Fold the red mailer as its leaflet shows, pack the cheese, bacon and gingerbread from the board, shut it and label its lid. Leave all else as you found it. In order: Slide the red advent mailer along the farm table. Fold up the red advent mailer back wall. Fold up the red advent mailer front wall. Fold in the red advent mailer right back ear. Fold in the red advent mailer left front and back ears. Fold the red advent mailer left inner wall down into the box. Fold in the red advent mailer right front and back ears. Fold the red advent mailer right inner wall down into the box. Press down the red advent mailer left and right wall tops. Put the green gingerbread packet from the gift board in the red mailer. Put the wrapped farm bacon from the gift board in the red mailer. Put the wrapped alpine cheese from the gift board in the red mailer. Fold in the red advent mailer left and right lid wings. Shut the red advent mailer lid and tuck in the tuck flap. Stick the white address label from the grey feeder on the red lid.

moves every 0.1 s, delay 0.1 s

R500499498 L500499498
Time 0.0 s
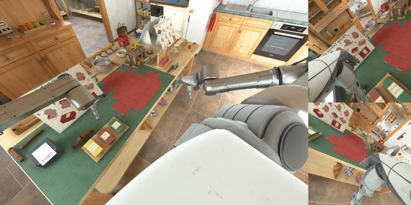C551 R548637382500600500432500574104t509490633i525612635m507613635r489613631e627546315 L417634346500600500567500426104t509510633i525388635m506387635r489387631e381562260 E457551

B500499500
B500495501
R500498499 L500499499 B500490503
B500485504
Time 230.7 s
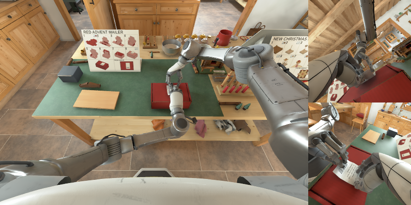C554 R536637382519593469402518494022t516533634i525574637m507567635r489567630e582558330 L533633363497558581503581442001t517459634i524442635m507441635r489447631e452629281 E500554

Ri500496499m500507503 L500496506485500500500t497519499i500487500m500488500r500488500e506495508
Rr499505503 L500497506485500499500t497517498r500490500e504491516
Ri500499500m500508503r499505504 L500499506485500500500t498512499r500493500e502489519
Rm500508502r499506504 L500500505485500500500e503489519
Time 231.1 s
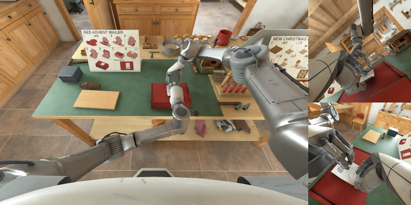C554 R536637383519593468402518494019t516533634i525569636m507567635r489567630e581558331 L533632366498577564503564424039t514480633i524425635m507425635r489428631e454627284 E500554

Rr499507504 L500499504485500500500t500503500e505490515
Rr499508504 L500500503485499500500t500500501e506490514
Rm499507502 L500500503485499500500t500497501e504488517
Rm499506502r499509504 L500501504485500500500t501496501e502486520
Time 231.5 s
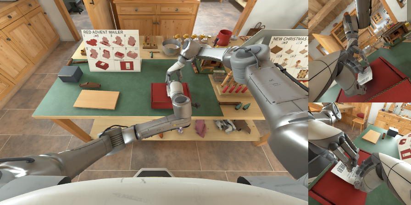C554 R536636383520593468402518494020t516533634i525569636m507569635r489566630e582558330 L533633367498589546503546411045t513485633i524424635m507424635r489423632e456623290 E500554

L499501504485500500500t501495501e501484521
Rm500505502r499510504 L500500503490500500500t501495501e501488515
L500499501496500500500t501495501
Rm500504502r499511504 L499500500499500500500t501495500
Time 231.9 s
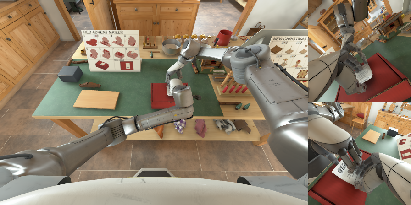C554 R536636383519593468402518494021t516533634i525569636m506570635r489567630e582558330 L533634368497596529503529404041t513481634i524424635m507424635r489423632e457618298 E500554

Lt501495500
Rr499512505
Rm500503502 L500500501
Rr498513505 L500500500
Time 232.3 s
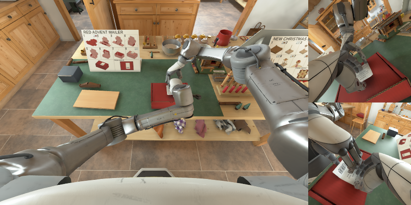C554 R536636383519593468402518494021t516533634i525569636m506570635r489567630e582558331 L533634368497596528503528404036t514476634i524424635m507424635r489423632e456617298 E500554

R503510496 L500500497
Rm500502502r498514504 L500500494
Rr498515505 L500499492t500501500
Rm500502501 L500499492
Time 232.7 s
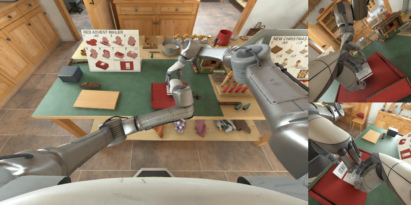C554 R536636383519593468402518494020t516533634i525569636m506570636r489567631e582558330 L533634367497596528503528404034t515474634i524424635m507424635r489423632e456618297 E500554

Rr498516504 L500500495t500502500
Rm500501501 Lt500501500
hold
Rr498517505
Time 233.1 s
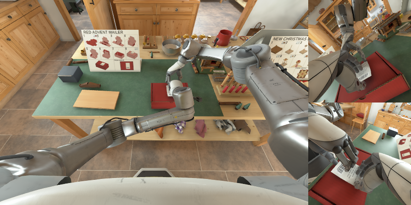C554 R536636383519593468402518494021t516533634i525569636m506570636r489567631e582558331 L533634365497596528503528404036t514476634i524424635m507424635r489423632e456619296 E500554

Rm500501501
hold
Rm501500500r499518505
L500501501
Rr498519505
hold
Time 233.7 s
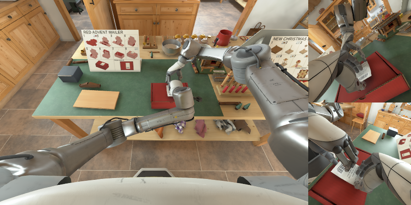C554 R536636383519593468402518494020t516533634i525569636m507570636r489567631e582558331 L533634365497596528503528404036t514476634i524424635m507424635r489423632e456619296 E500554

Rm499500500
Rm499499500r498520505
L500499499
Rm500499499 L500499494
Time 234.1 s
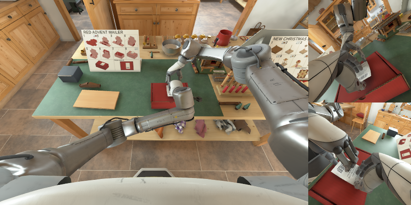C554 R536636383519593469402518494020t516533634i525569636m506569636r489568631e582558331 L533634365497596528503528404036t514476634i524424635m507424635r489423632e456619296 E500554

Rr498521505 L499497489
L498495485
L498494485
Rr497522505 L498496491
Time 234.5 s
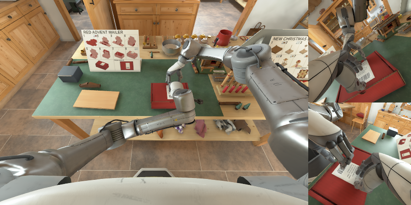C554 R536636383519593469402518494020t516533634i525569636m507568635r489568631e582558331 L533633360497596528503528404036t514476634i524424635m507424635r489423632e456620295 E500554

L499498497
L499500500
hold
Rr497522505 L498499497501500500500
L495494486504500500500e493503498
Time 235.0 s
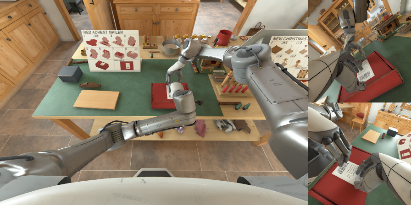C554 R536636383519593469402518494020t516533634i525569636m507568635r489568631e582558331 L533632358497596528503528404036t514476634i524424635m507424635r489423632e456621294 E500554

Rr497523505 L490489477507500500500
R502509496 L484486475508500500500
R502508494498500499500 L477485478509500500500t500502500i500497500m500497500r500497500
R502508485502500499500 L468484481509500500500t499505500i500493500m500493501r500494500
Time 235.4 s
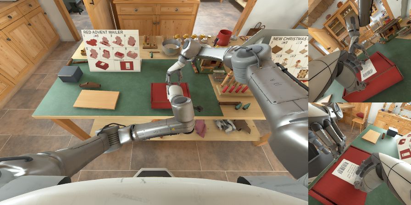C554 R536636383519593469402518494020t516533634i525569636m507568635r488569631e582558331 L529628351498593536503536407036t514476634i524424635m507424635r489423632e451623291 E500554

R501508476505500498500 L462483484508500500500t499509500i500490500m500490501r500491500e465504496
R501508470507500498500 L459482484508500501500t498510500i500489500m500489500r500489500e462502496
R501508470507499499500 L458481484508500501500t498511500i500489500m500489500r500489500e463503490
R501508470506499500500r499517503 L458481484508499500500t498511500i500489500m500489500r500489500e467509479
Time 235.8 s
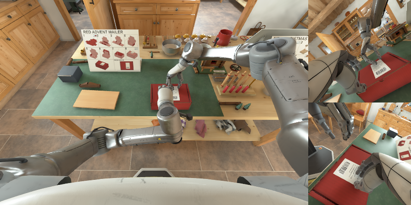C554 R536636377520595478402520497020t516533634i525569636m507568635r486573632e594550327 L515621344498588548503548412054t513484634i525414635m507414636r489414632e437626288 E500554

R501508471506499500500r502515503 L462484486507499500500t498510499i500491500m500491500r500491500e471507480
R501508471506500499500r502512503 L477491492e482503490
R502508471506500499500r503509502 L492497498502500501500
R502508472506499499500r502506502 Lt500501500
